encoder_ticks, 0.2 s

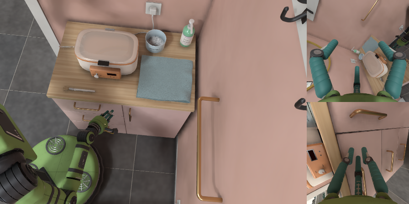R joints -2 19 -39 102 -11 -37 -97, 472 -52 174, 76 31 -57, -19 -74 -65, 23. L joints 74 54 8 118 -71 96 -7, 360 220 821, 58 -77 -28, -80 -47 -38, 102. Torso joints 722. Camera 318 -477 1396, 29 25 -92, 76 -65 7
2025,2268,1609,3206,1920,1628,948,23,2885,2659,2145,3393,1243,3136,1969,102,722

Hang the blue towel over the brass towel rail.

2041,2327,1596,3333,1921,1496,898,42,2884,2659,2145,3393,1243,3136,1968,102,722
